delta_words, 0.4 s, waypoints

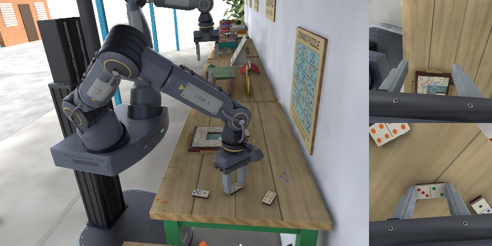R 107 499 643, 0 100 0, -82 0 -57, 46. L 87 237 1236, 0 100 0, 99 0 -17, 70. Base. Camera 518, -3 41 91, 100 8 0

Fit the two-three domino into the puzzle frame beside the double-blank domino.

R up 29 away 14 cw 2 close 10 B500500500
